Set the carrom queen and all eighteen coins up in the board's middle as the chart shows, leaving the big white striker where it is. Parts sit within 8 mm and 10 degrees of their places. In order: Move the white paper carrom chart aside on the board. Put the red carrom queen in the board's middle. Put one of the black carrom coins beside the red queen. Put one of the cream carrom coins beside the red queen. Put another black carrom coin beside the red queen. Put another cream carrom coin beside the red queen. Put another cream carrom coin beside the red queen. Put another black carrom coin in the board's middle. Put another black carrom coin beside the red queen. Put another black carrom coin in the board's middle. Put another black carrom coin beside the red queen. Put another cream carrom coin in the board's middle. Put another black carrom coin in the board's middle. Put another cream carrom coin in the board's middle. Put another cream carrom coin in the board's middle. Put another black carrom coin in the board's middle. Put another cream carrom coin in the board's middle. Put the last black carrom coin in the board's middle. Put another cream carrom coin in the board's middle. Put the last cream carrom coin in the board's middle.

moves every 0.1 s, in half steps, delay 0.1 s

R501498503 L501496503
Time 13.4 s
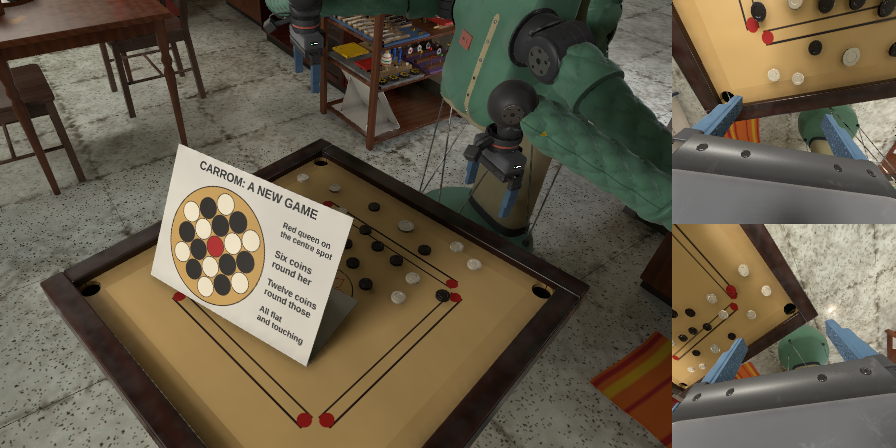C541 R487635546500600500461500592110e467621663 L586657457501600500462500592110e698655440

L501496503 B500503500
B500509500
B500518500
B500527500
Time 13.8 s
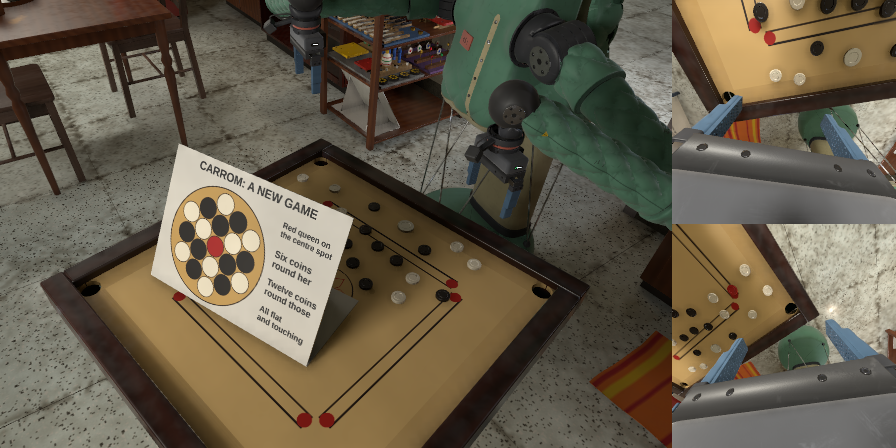C541 R488635543500600500462500592110e468621660 L587657454501600500462500592110e700656437

B500536500
B500543500
B500548500
B500551501
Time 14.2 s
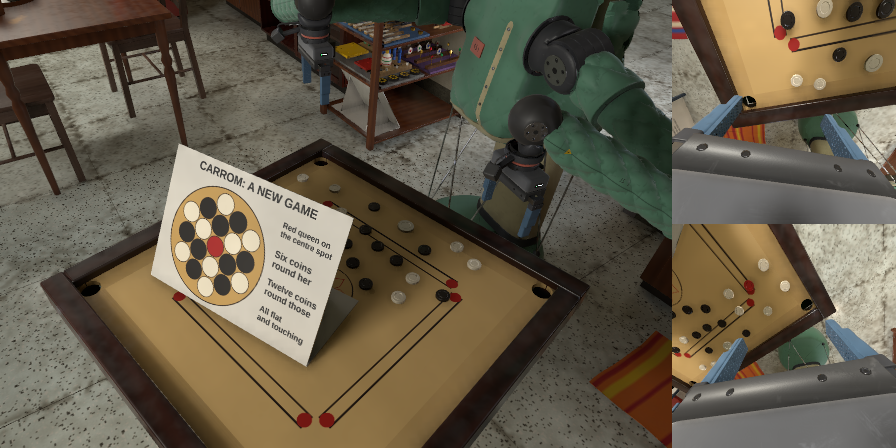C541 R496635524500600500461500592110e475621644 L595657436501600500462500592110e706656422

B500555501
B500553501
B500553500
B500548500
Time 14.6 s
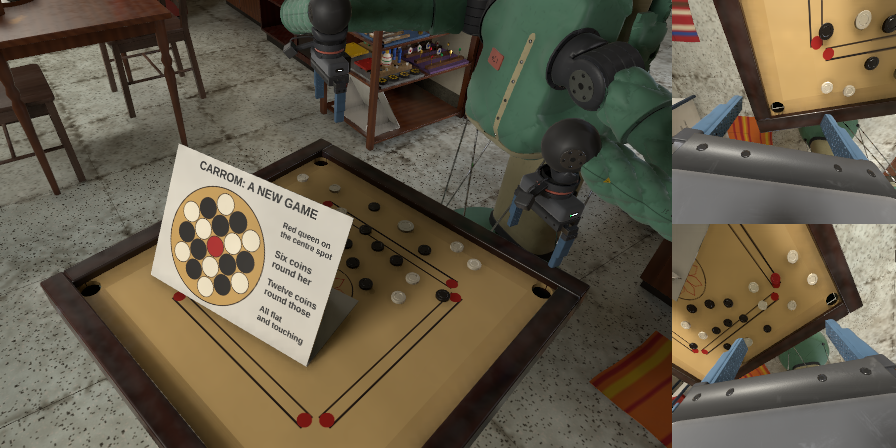C541 R504635506500600500461500592110e483621624 L602657418501600501461500592110e714655401

B500544500
B500537501
B500529501
B500520500
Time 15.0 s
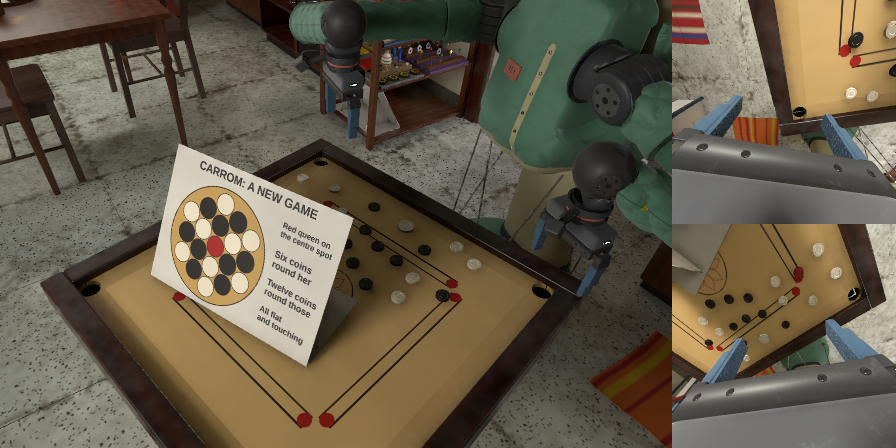C541 R510635492500600500461500592110e489621610 L608657404501600500461500592110e721655387

B500510500
hold
hold
hold
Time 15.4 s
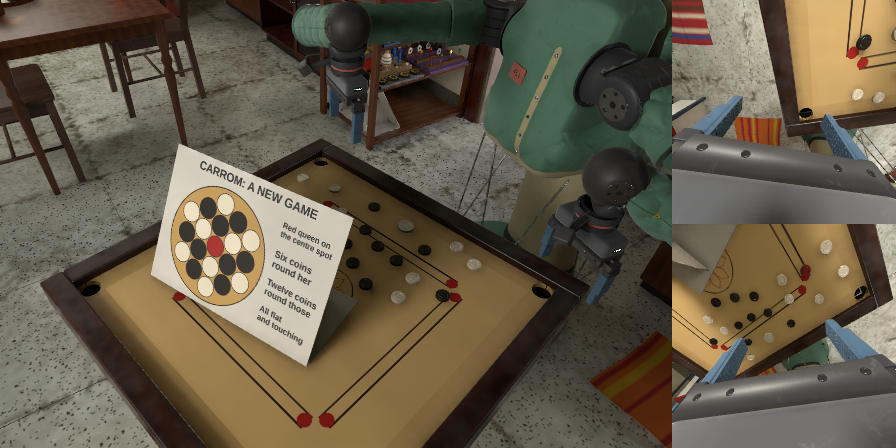C541 R510635490500600500461500592110e490621608 L609657402501600500461500592110e722654384

hold
hold
hold
hold
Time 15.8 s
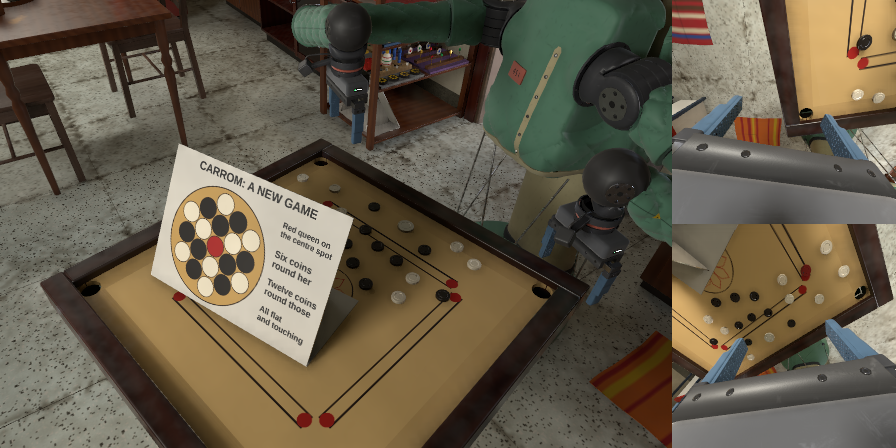C541 R511635489500600500461500592110e490621607 L609657401501600500461500592110e722655385

R491494495498504499460e499482497
R480492483494510499460e500460500
R465486470489518498460e501442503
R452484462486524496469e502450497
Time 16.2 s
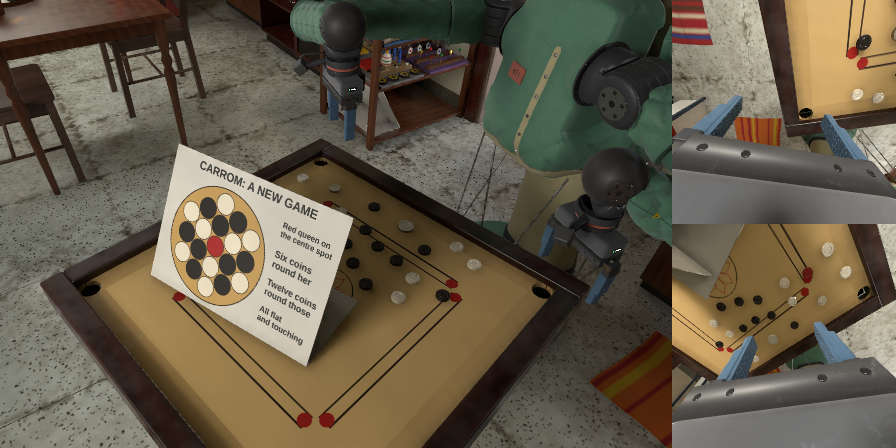C541 R507634486501600497467503594070e490613609 L609657401501600500461500592110e722655385

R441478454484528495500e502478485
R434476447481532496500
R433474444482532499500
R429474444482534499500
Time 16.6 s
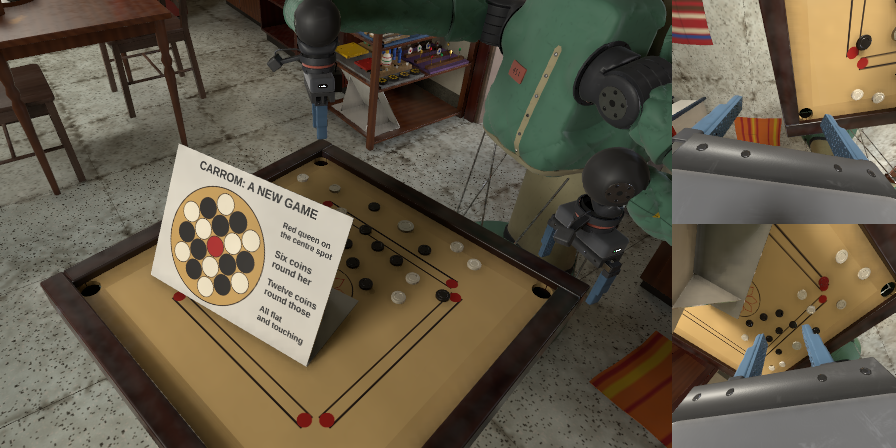C541 R494630476502599485488515598050e490610605 L609657401501600500461500592110e722655385

R430472442481534500500
R429472444480534502500
R428470445479532504500
R428472445479532504500
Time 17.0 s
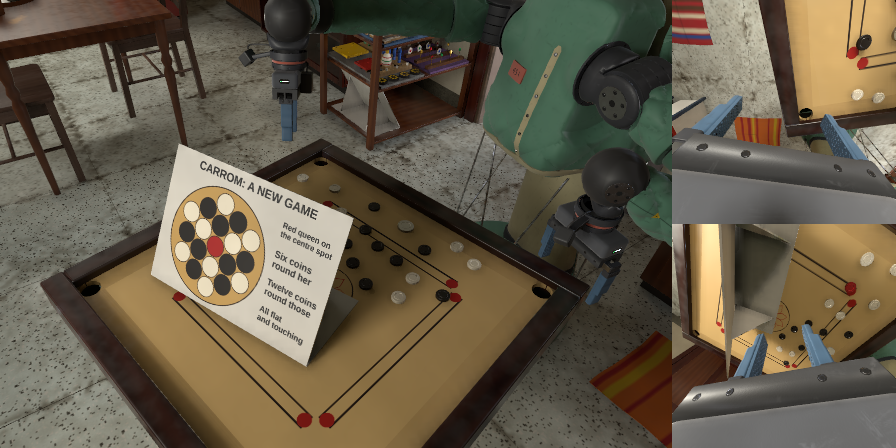C541 R479625463497596473511527596050e491609599 L609657401501600500461500592110e722655385

R428472445481534505500
R428472445483534506500
R429474444482534508500
R429478446482532508500
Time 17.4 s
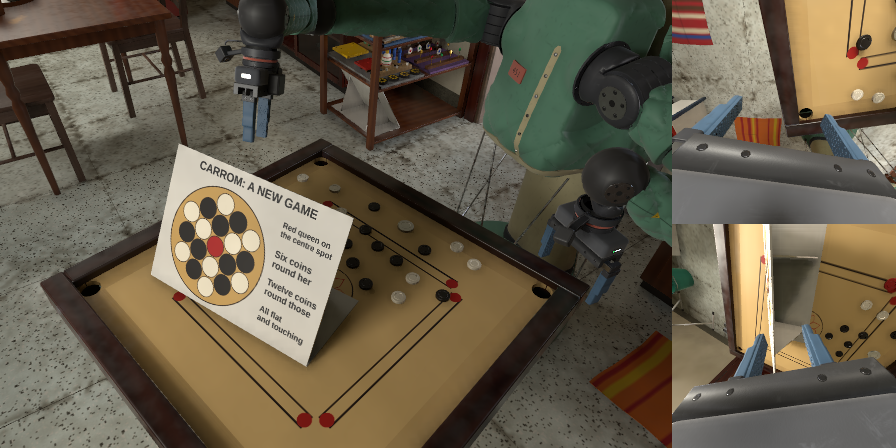C541 R463620452487592463532539586050e492606591 L609657401501600500461500592110e722655385

R433484449483530509500
R440492455486526508500
R456504465489520507500
R472510476492512505500
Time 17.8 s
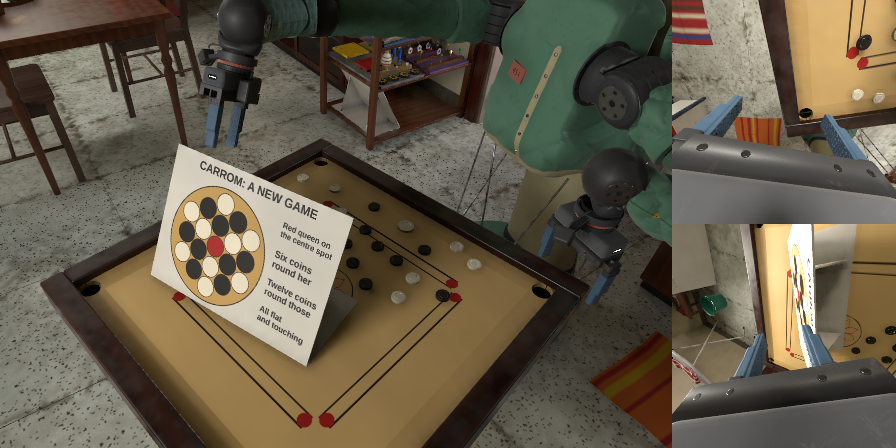C541 R451619442475587458545549575050e494605584 L609657401501600500461500592110e722655385

R488510486
R496506495
hold
hold
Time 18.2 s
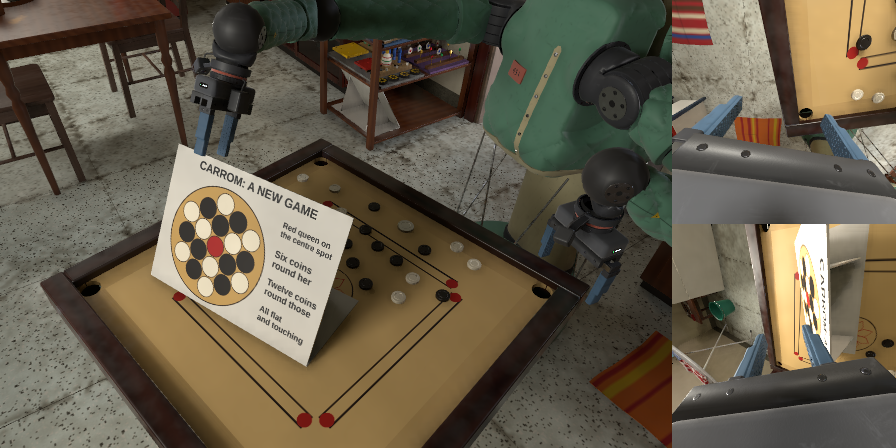C541 R449621440473587458546550573050e495606582 L609657401501600500461500592110e722655385

R501496503
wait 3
R502494504
R504492505
hold
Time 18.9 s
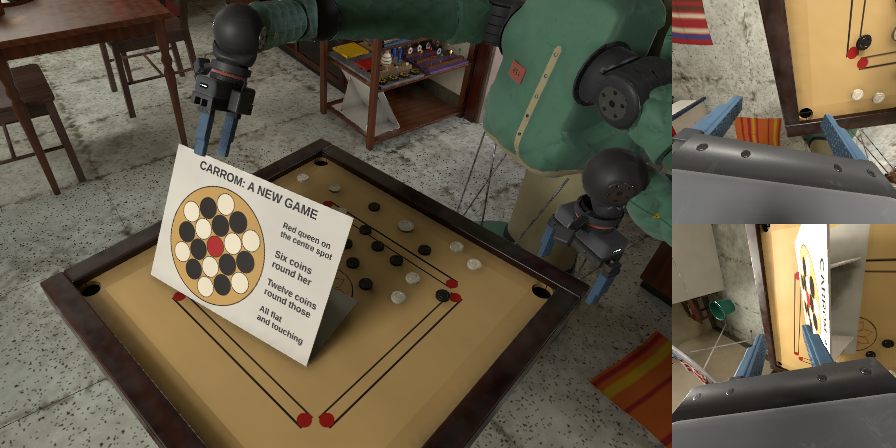C541 R449621440473586457546550573050e495606582 L609657401501600500461500592110e722655385

hold
hold
R518502506
R534508509
R557514513
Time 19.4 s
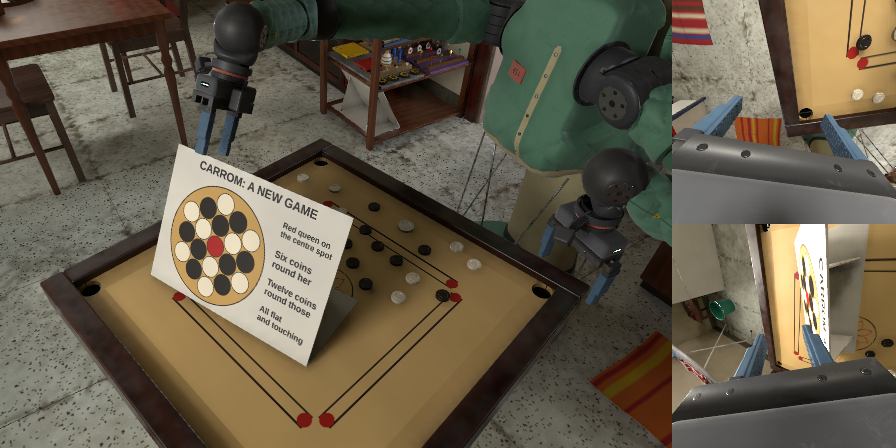C541 R452621440473587457546550573050e494607584 L609657401501600500461500592110e722655385

R573522513
R583540510
R573558502
R545572487
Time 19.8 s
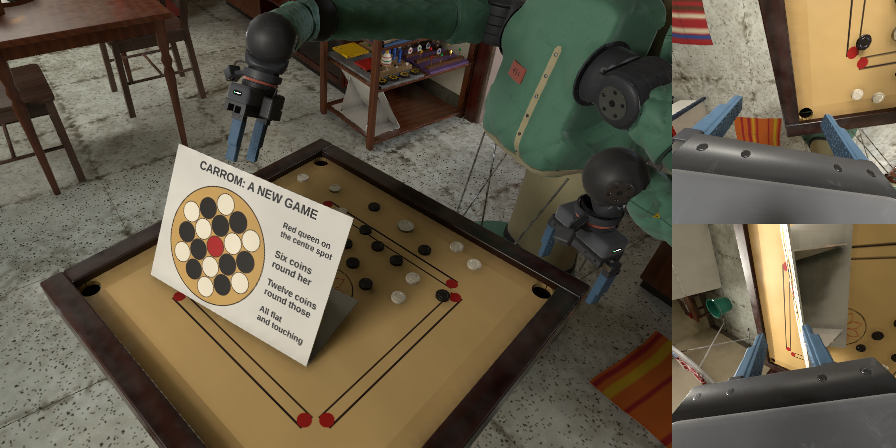C541 R466628442473586457546551573050e493611588 L609657402501600500461500592110e722655385

R511574474
R494560475
R490542482
R493518491
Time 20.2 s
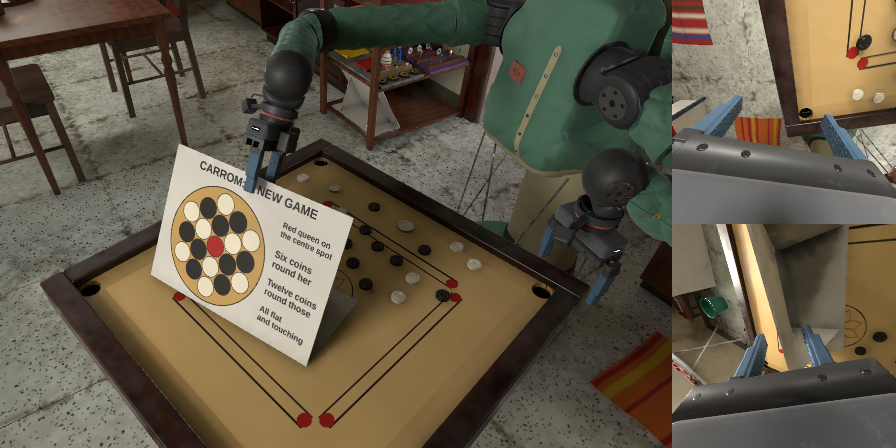C541 R468643437473587458546550573050e493618585 L609657401501600500461500592110e722655385

R498506499
hold
R501498503500500500460
R502496501500500500460
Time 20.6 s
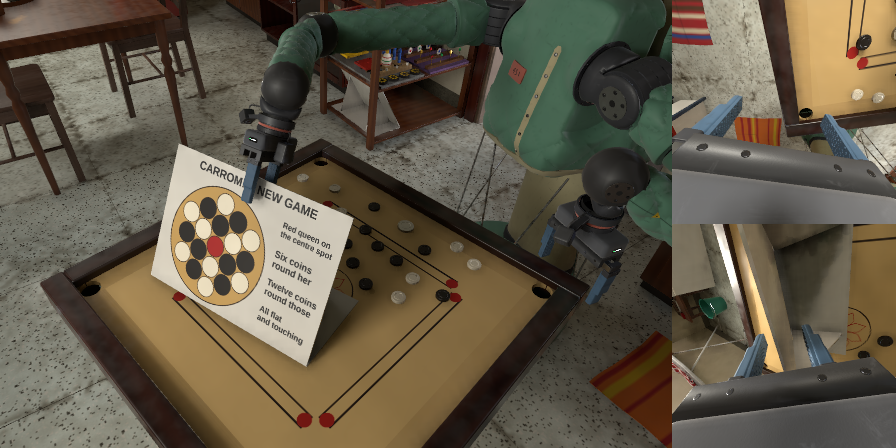C541 R468645436473587458546550573050e494618584 L609657402501600500461500592110e722655385

R502496501500500500460
hold
R501496503500500500473
hold
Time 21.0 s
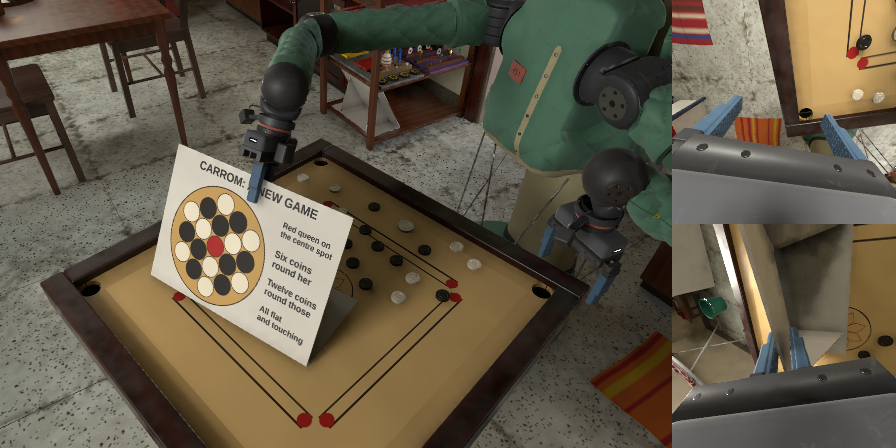C541 R468645436473587458546550573010e494618584 L609657401501600500461500592110e722655385

hold
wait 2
R501494503
R501488503
R501476503
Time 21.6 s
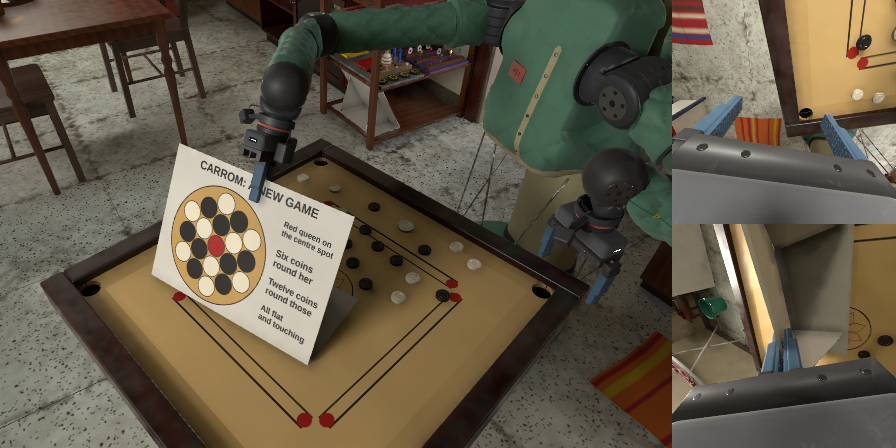C541 R468644436474587458546550574003e494618584 L609657401501600500461500592110e722655385

R502466501
R498464499
R492466493499502502500
R480470483497504501500
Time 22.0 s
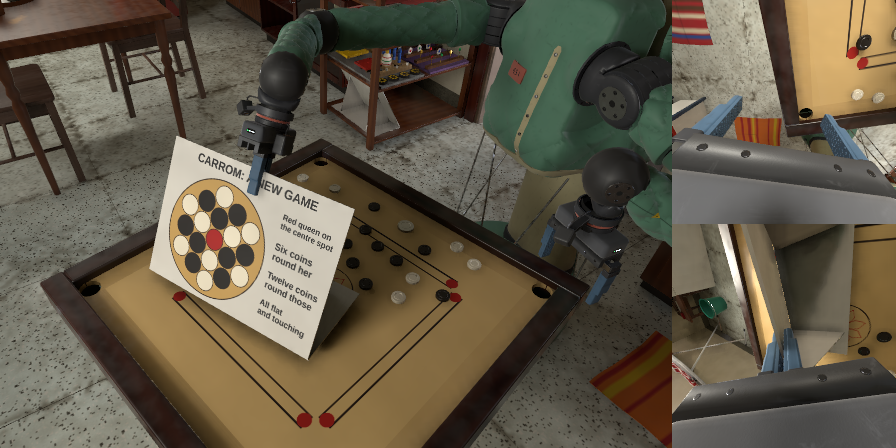C541 R467638435473587458546549574003e494615582 L609657402501600500461500592110e722655385

R467472469497508501500
R452480455499510502500
R441486442499512502500
R433492432499514502500
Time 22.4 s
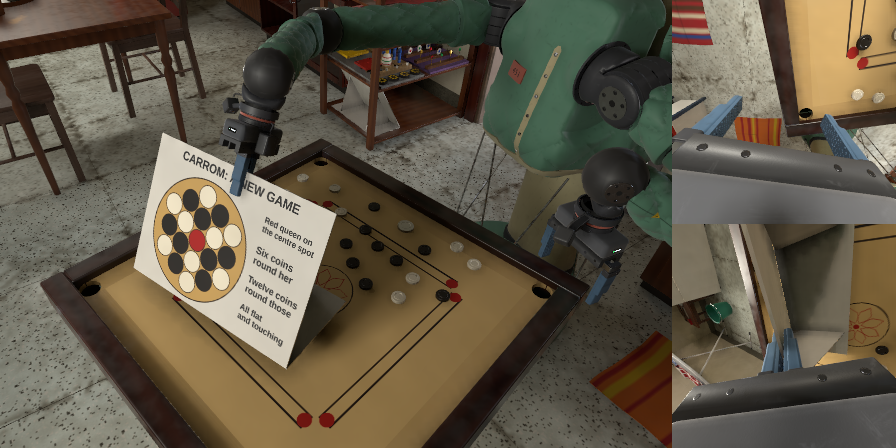C541 R458635426471587460551549570003e498611571 L609657401501600500461500592110e722655385

R428496429499516502500
R432498434499516502500
R439502443499514502500
R456504460498510503500
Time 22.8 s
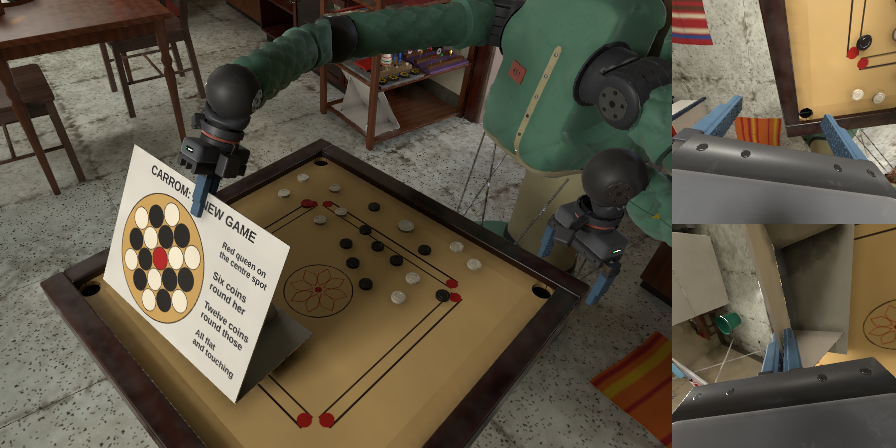C541 R443636412467587463558549565003e508608549 L609657401501600500461500592110e722655385

R471504474498508503500
R483502490
R493498496
hold
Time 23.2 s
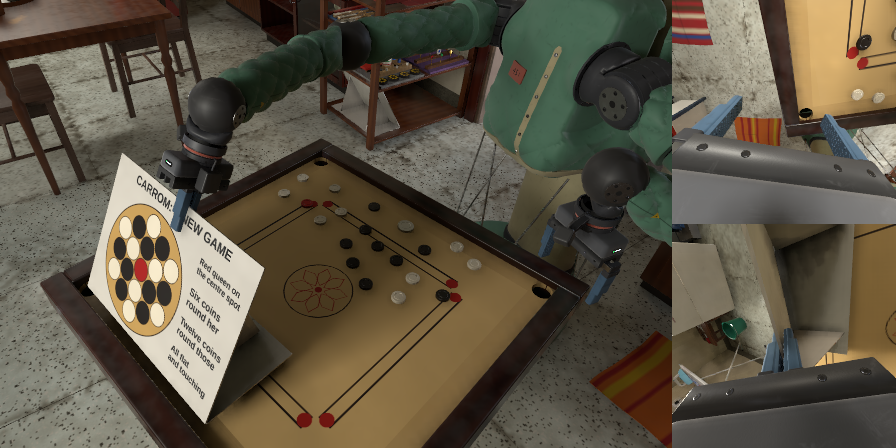C541 R439638408465587464560550562003e513607541 L609657402501600500461500592110e722655385

hold
hold
R502508504
R502520504
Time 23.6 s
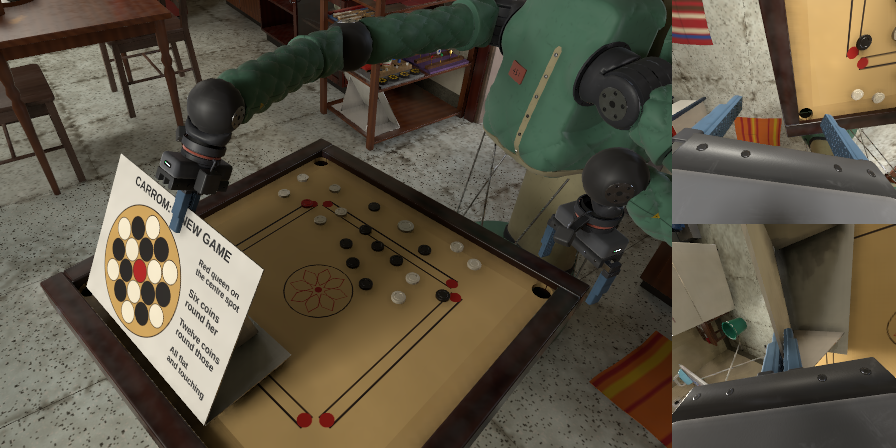C541 R439638407465587464560550562003e513608541 L609657401501600500461500592110e722655385

R502526504
R501520503
R502512504
R502508504500500500540
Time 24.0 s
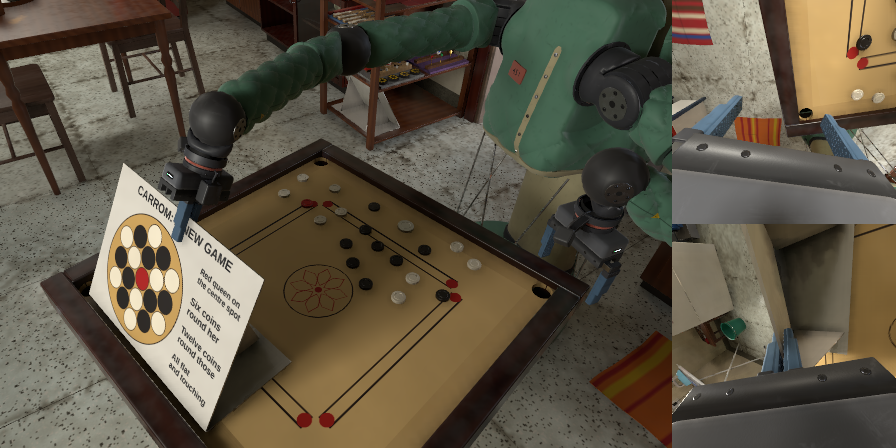C541 R439644407465586464560550562003e513611541 L609657401501600500461500592110e722655385

R502502504500500500540
R502500504500500500540
R502498504500500500537
R502498504
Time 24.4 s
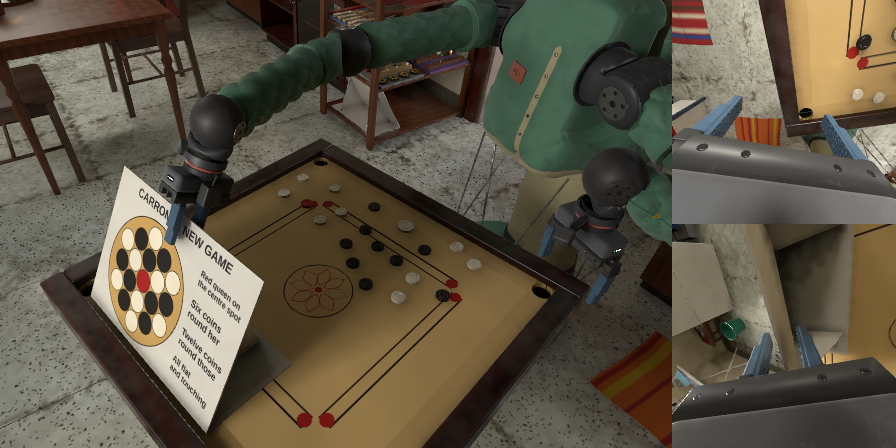C541 R439645407465587464560550562050e513611541 L609657401501600500461500592110e722655385

hold
R503494507
R509480512
R517460519
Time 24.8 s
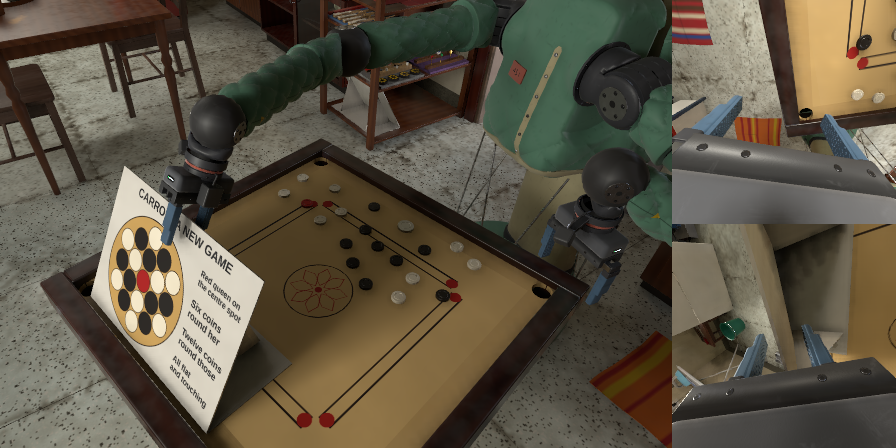C541 R439644408465587464560550562050e512611542 L609657401501600500461500592110e722655385

R528434528
R532418536
R530424532e494480515
R522442525
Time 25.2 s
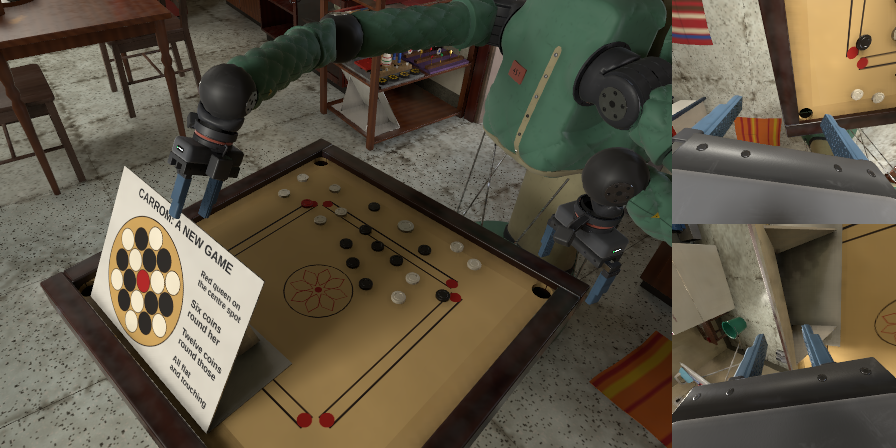C541 R445630414465586464560550562050e507605551 L609657402501600500461500592110e722655385

R513468513
R507482509
R504494505
hold
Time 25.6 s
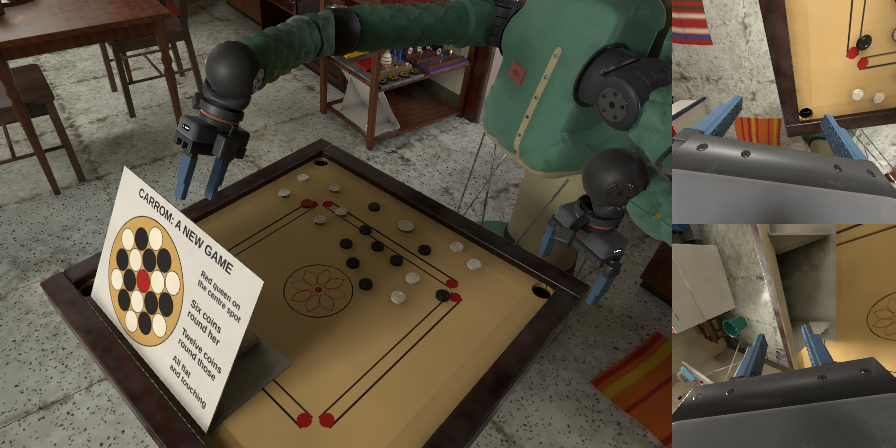C541 R446626415465587464560550562050e507604553 L609657401501600500461500592110e722655384

hold
R503496502
hold
hold
L497512498500500500460e508482498
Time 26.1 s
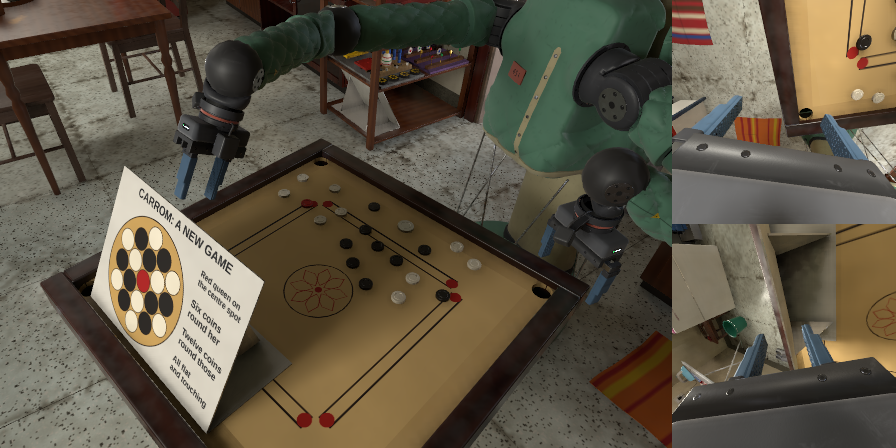C541 R446626415465587464560550562050e507603553 L609657401501600500461500592110e721655384

L491528492499500502460e517466499
L482550483499500502460e525450496
L477566477499500502460e516454496
L471584471500500500472
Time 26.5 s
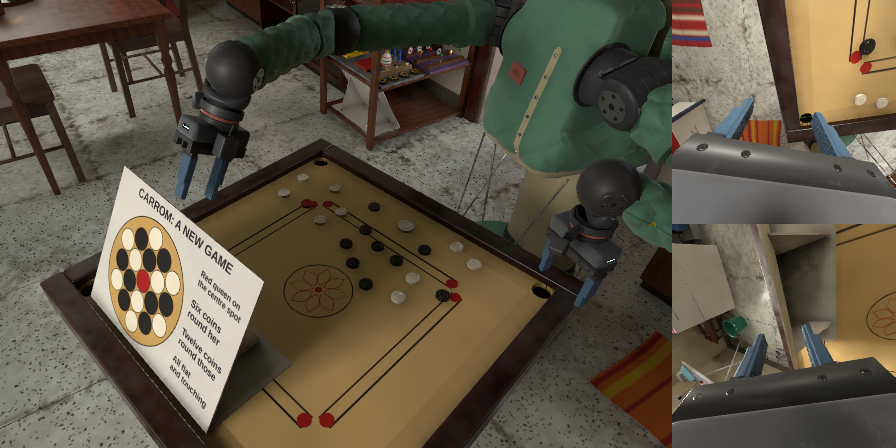C541 R446626415465587464560550562050e507603553 L607665399500600500461500592060e726648384

L469590470
L472590469
L474576473
L479558481
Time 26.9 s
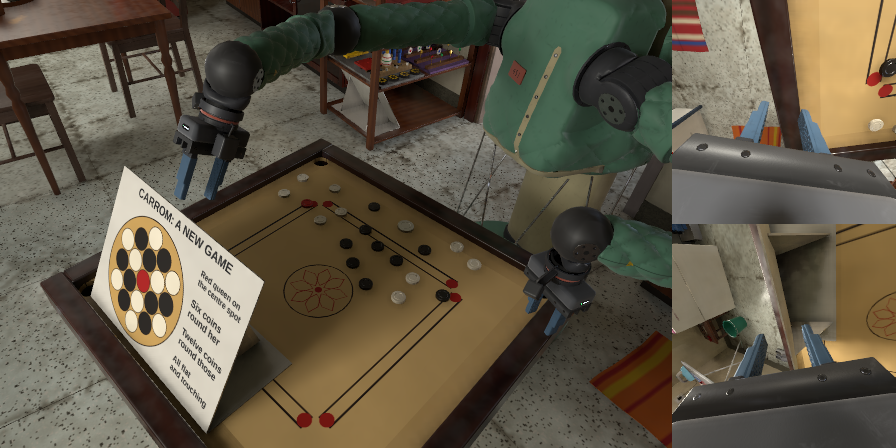C541 R446626415465587464560550562050e507603553 L600684392501600500462500592043e724644383

L487540487
L492520493
L498508496
hold
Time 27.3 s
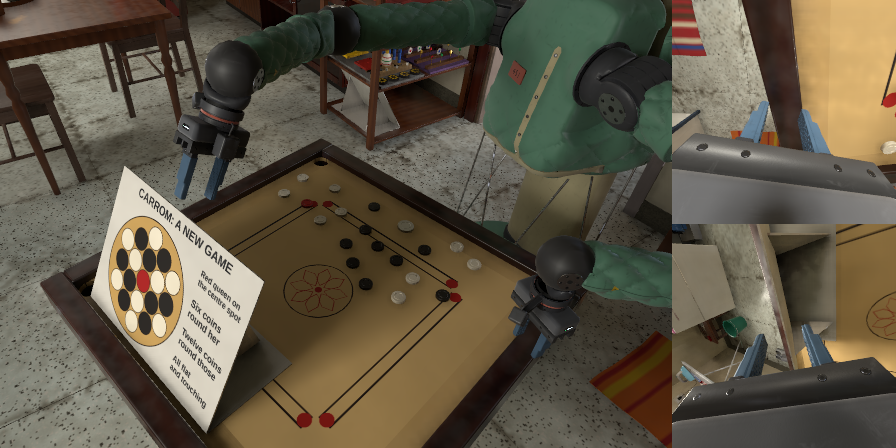C541 R446626415465587464560550562050e507603553 L597692389500600500461500592043e723641382

hold
hold
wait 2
L504494505
L504492505
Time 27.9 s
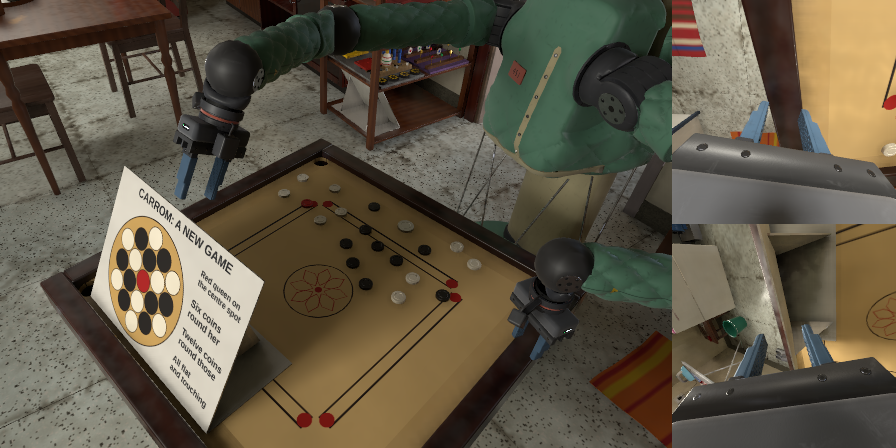C541 R446626415465587464560550562050e507603553 L597692389500600500461500592043e723642382

hold
hold
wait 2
L503496502
Le494508499
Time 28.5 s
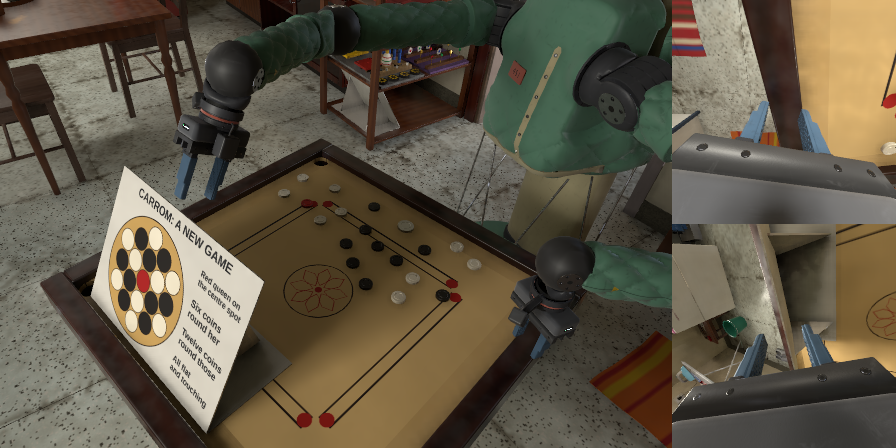C541 R446626415465587464560550562050e507603553 L598691390500600500461500592043e724642382

Le495524501
Le492526502
L500496504e488518500
L490498513e480494490
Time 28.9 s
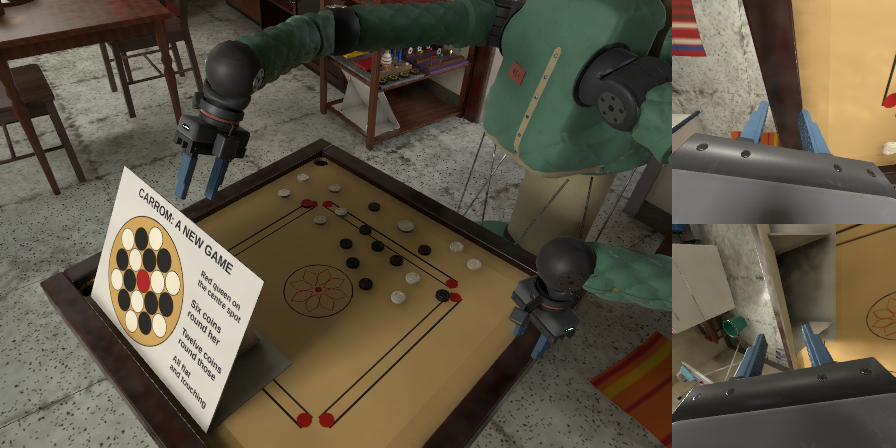C541 R446626415465587464560550562050e507603553 L598691390500600500461500592043e723649383

L480500525e470486484
L474498531500498500500e465480481
L474496531e463470480
L475496530e460470481
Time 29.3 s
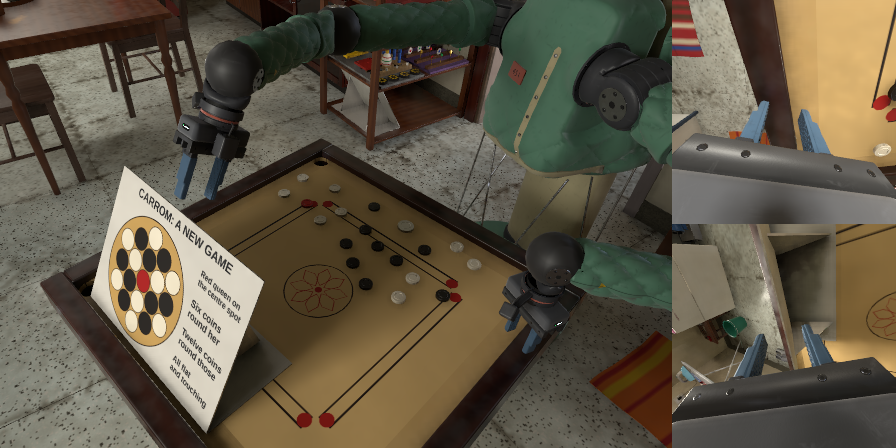C541 R446626415465587464560550562050e507603553 L593692394500600500461500592043e717645380

L475496530e465508489
L470500538499498502500
L461500546
L451500555
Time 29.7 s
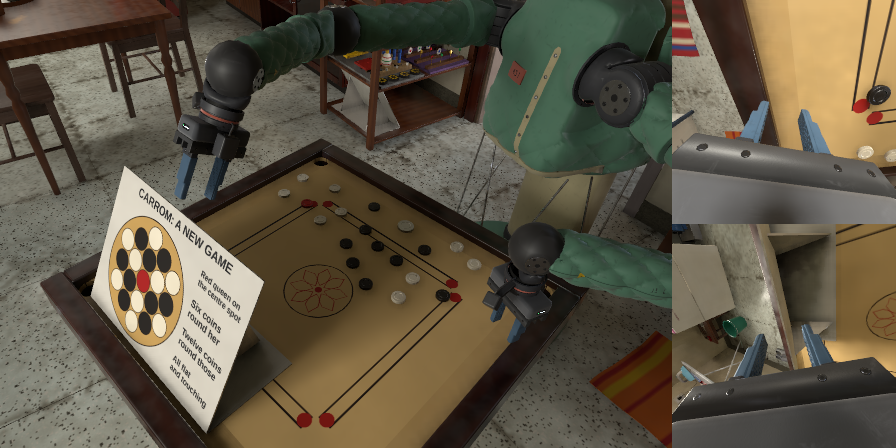C541 R446626415465587464560550562050e507603553 L587692401500600500460500592043e709651379

L442498563
L434498572500498500500
L429498581
L427498584500498500500
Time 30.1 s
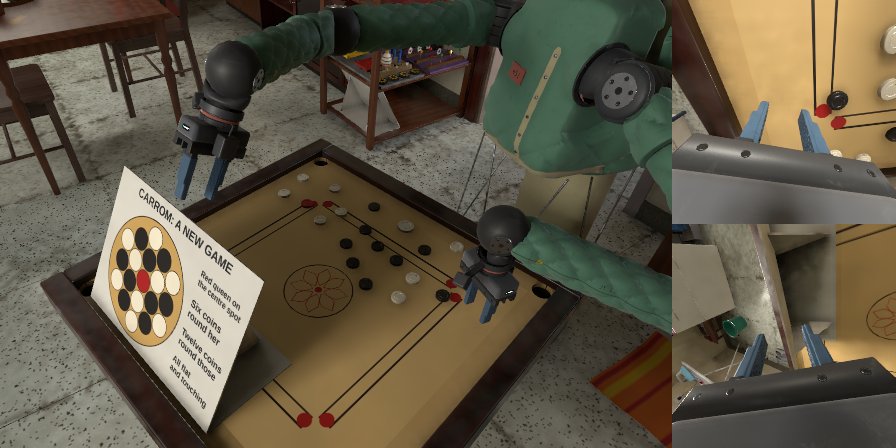C541 R446626415465587464560550562050e507603553 L574693414500600500459500591043e688673382

L426498582e385546513
L427498580500498500500e394502498
L427496580e396476492
L427496584502498501500e395470493
